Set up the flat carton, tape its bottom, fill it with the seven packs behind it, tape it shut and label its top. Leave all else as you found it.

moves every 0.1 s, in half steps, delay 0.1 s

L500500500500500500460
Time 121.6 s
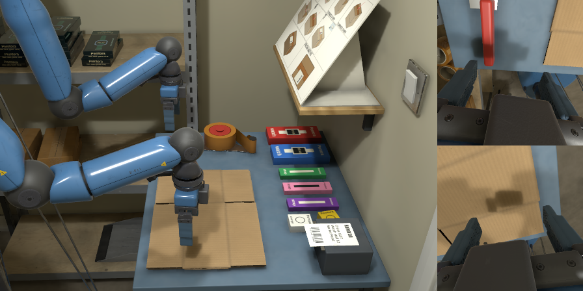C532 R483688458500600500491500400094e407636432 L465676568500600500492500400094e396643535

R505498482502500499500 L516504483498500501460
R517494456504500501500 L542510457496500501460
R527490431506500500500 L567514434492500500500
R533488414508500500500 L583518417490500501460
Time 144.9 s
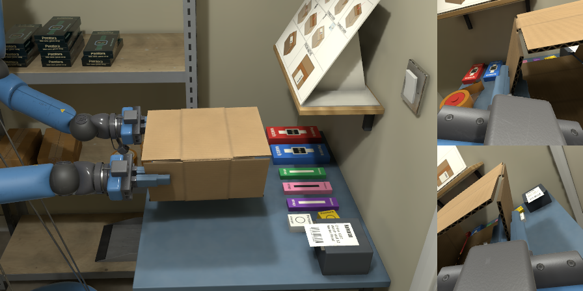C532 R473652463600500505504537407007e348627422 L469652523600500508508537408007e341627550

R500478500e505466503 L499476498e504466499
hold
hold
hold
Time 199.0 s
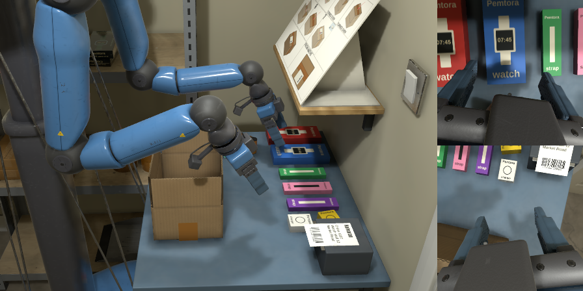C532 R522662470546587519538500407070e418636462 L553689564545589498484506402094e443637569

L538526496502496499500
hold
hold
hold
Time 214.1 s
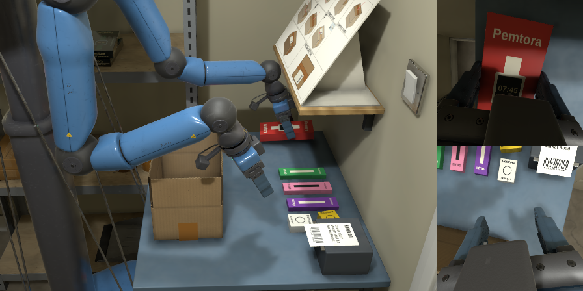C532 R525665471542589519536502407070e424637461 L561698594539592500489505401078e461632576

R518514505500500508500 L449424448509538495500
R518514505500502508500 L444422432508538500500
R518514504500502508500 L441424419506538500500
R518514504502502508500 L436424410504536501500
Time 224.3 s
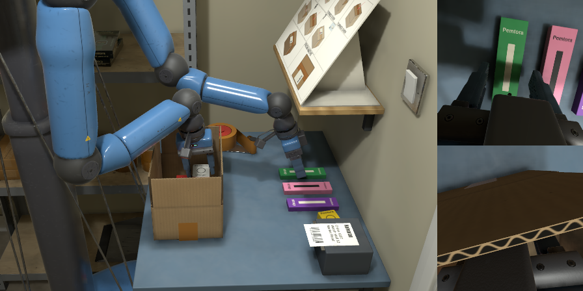C532 R488690518514599511599486501055e425637453 L563704541534594501501500400062e468629559

L504510501499500504500
hold
hold
R500498500
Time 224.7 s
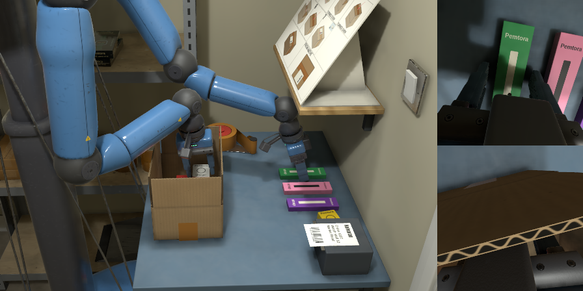C532 R488690518514599511599486501055e425637453 L565707541531595501503500400062e473626559

hold
hold
hold
R500484500 L500500500500500500460
R498462501 L500498500500500500460
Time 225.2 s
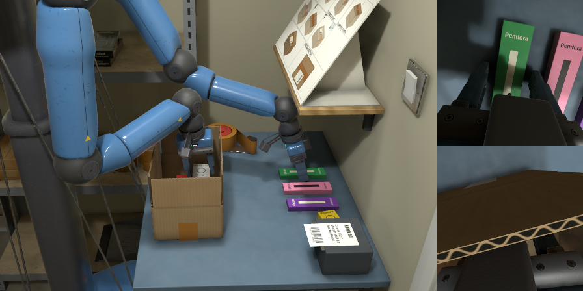C532 R488689518513599511599486501055e425637453 L565707541531595501503500400062e473626559

R493426506504502493500 L500498500500500500460
R491394511508504485500 L500500500500500500460
R499376511509504481500 L500500500500500500460
R512370513511504478500
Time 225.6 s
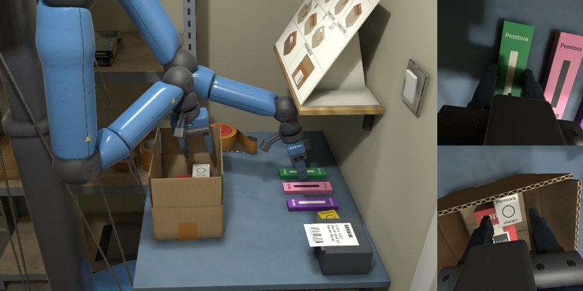C532 R487670519521597514598479499055e425637452 L565707541531595501503500400038e473626559

R526378514511506478500
R534396511509506481500 L500500500
R523438508505502488500
hold
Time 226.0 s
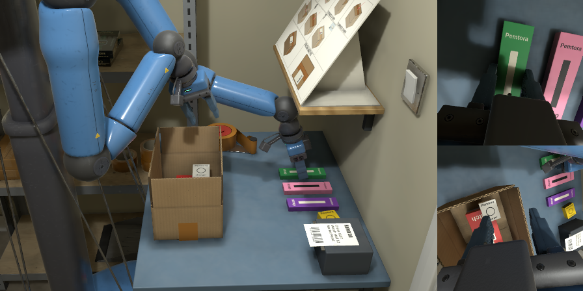C532 R492646522536591521593465493055e430637457 L565707541531595501503500400038e473626559

hold
hold
hold
hold
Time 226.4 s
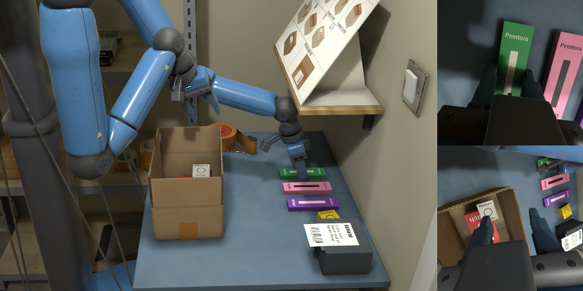C532 R492645522536591521593464493055e430638458 L565707541531595501503500400038e473626559

R512496491504506501500 L496490499499500496500
R523492479507512502500 L487478497500502492500
R529490469509516504500 L472458489502512491500
R532488466509518504500 L457438479504526491500
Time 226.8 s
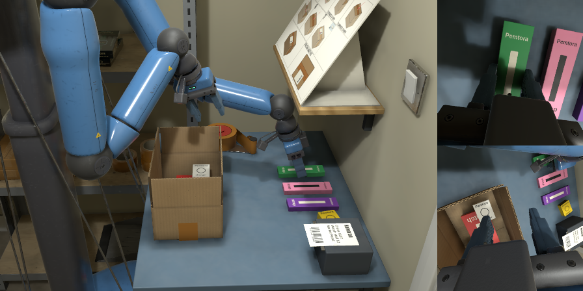C532 R496644519536591522593466487055e430638458 L563703541534594500501500400038e469628559

R534488464512520505500 L446422469504536493500
R537486461512520505500 L439414465505544495500
R540486458512520505500 L436406461505548496500
R540486458514522505500 L432402456504550499500
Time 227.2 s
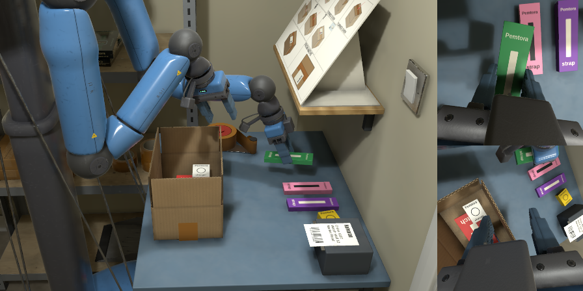C532 R504642510536590525591472470055e430638459 L550685534538592493472504404038e453634562

R538486458513524503500 L430402455504552501500
R538484457511522503500 L425402454504554501500
R536482457513522503500 L420406449504554501500
R532482458513524503500 L415416446504552501500
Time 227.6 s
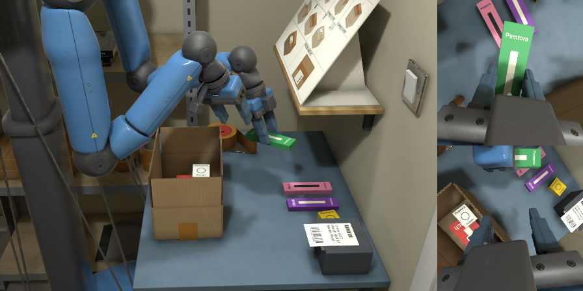C532 R513638501538588528585479452055e433638461 L534664524534592481438508422038e444636563

R529484461513524503500 L404430445504552501500
R525484464513522503500 L395448441504552499500
R521488463511524503500 L388470439502550499500
R517494462509524504500 L384492438500546500500
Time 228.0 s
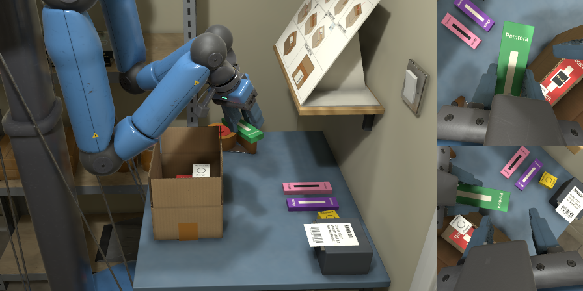C532 R519635492541586530576486436055e436638462 L512650512526593473413511452038e440637563

R511504464507524502500 L392520438498544501500
R507514463507524502500 L407550440500542500500
R504520462505524505500 L436588447504536501500
R502524462505524505500 L462616452506530500500
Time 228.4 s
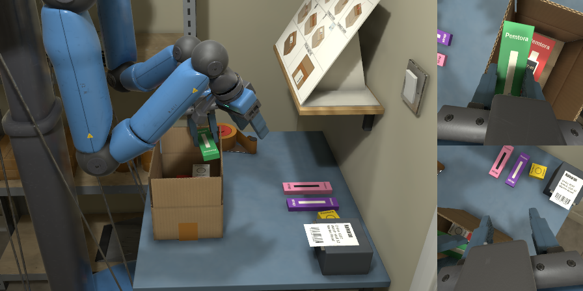C532 R521636484544586527563493422055e435638462 L490657498517593467402512482038e430638568

R500528463505522503500 L485628459506524500500
R500530463503522503500 L497622468506518500500
R499528465503522503500 L502588483
R498526469503520503500 L503554495
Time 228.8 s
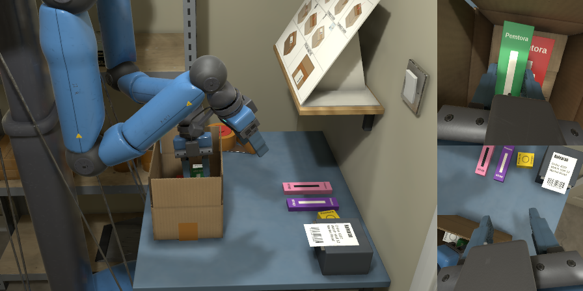C532 R521643475545586523548497413055e429638461 L487683491511595470401511499038e429638569

R497522474503516503500 L500532500
R498518478502514501500 L500518500
R499510488 L500508500
hold
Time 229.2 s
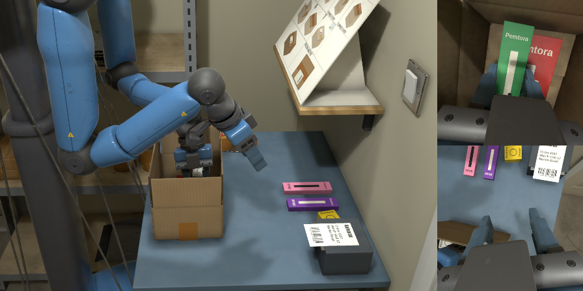C532 R521647470546586519538500407055e425637462 L487689490511594469401512499038e429638569

hold
hold
L500500500500500500510
L500500500500500500509
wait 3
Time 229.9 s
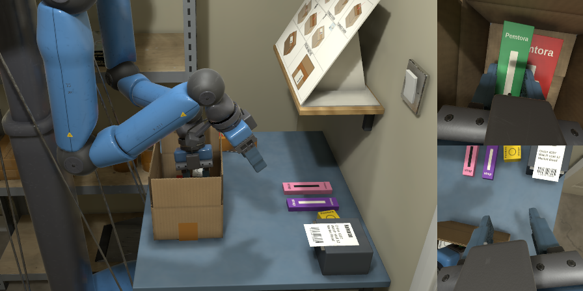C532 R521647470547586519538500407055e425637462 L487690490511594469401512499039e429638569

hold
hold
L500498500
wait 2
L500490500
L500472500
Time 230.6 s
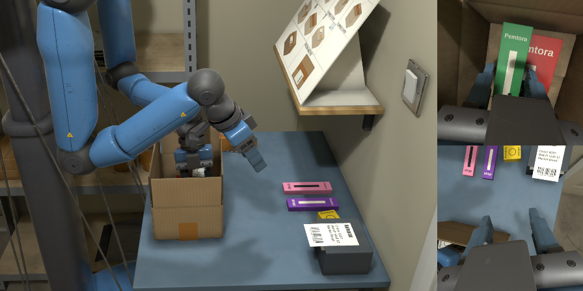C532 R521647470547586519538500407055e425637462 L487689490511594469401512499047e429638569

L495444504498496501500
L489410507494486502500
L491390511492476500500
L502382514491468498500
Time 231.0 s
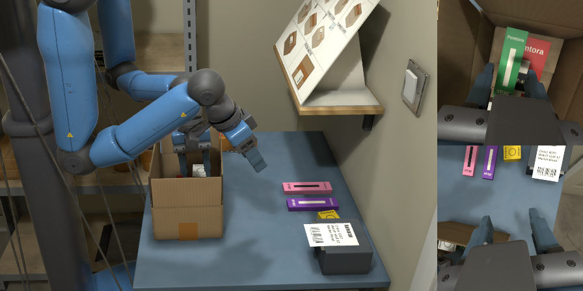C532 R521647470547586519538500407055e425637462 L486674491514594467401511491047e428638570

L526394514489462499500
L558416513491458498500
L588446511491454498500
L609478512493454498500
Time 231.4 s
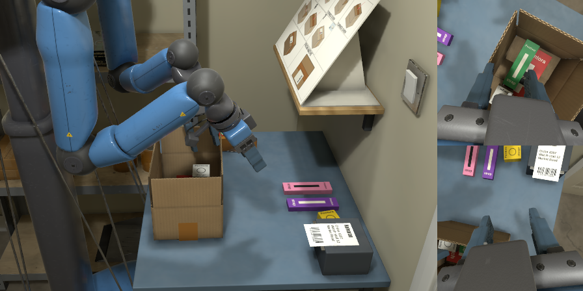C532 R521647470547586519538500407055e425637462 L495653494525591466408511461047e431638567

L622506515493454498500
L626528515493452498500
L625548516495452497500
L623562517495454495500
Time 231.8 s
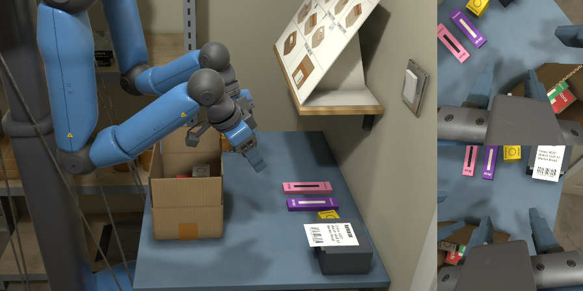C532 R521647470547586519538500407055e425637462 L522656497537589473428509431047e441636559

L616574516495454495500
L608582516494454493500
L596586518494458491500
L583590517493460489500
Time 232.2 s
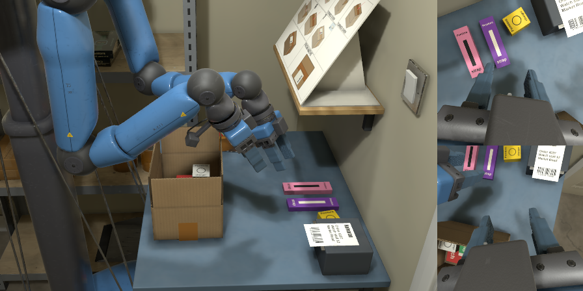C532 R521647470547586519538500407055e425637462 L547672501548586484457507410047e451634554

L569586517493462489500
L554574514493468489500
L536552509495480491500
L513524503
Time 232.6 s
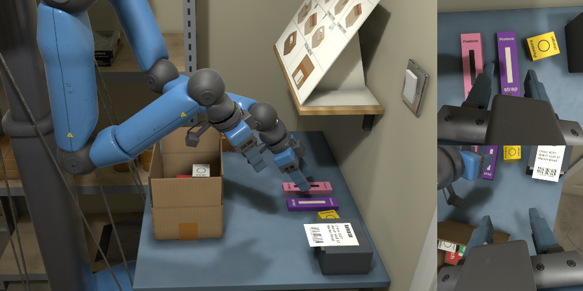C532 R521647470547586519538500407055e425637462 L561690505556582493482505402047e460630550

L500506500499498498500
hold
hold
L510524499499490502512
